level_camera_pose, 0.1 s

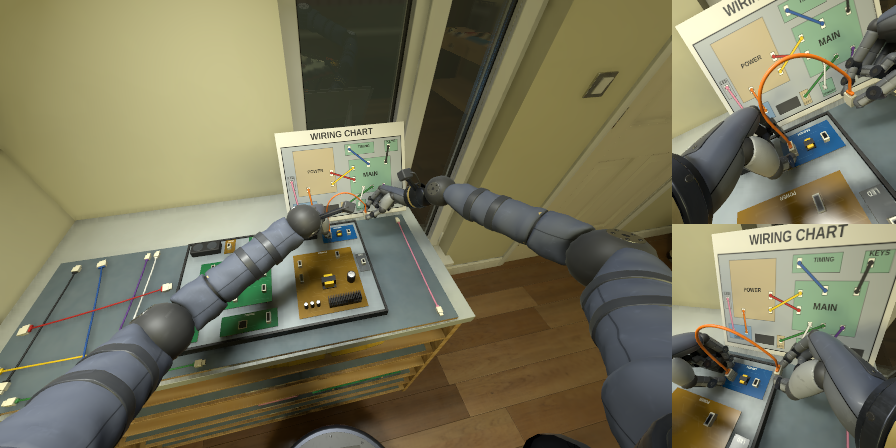R 95 520 557, -65 75 -15, -19 3 98, 4, tips 15 33 124, 15 62 125, 7 44 67, -10 42 59, -21 40 54. L -28 555 517, 25 96 15, 21 10 -97, 10, tips 16 -30 124, 16 -65 125, 7 -45 64, -10 -42 57, -22 -42 51. Base. Camera 625, 0 71 70, 100 0 0
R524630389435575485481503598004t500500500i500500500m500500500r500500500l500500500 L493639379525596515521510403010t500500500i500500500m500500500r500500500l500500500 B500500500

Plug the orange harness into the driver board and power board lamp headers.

R517628380440578484481506598000t500506498i501493498r500500499l501500499 L488635378526595514521509403016t499504501i499497500m500501506r500502506l500501503
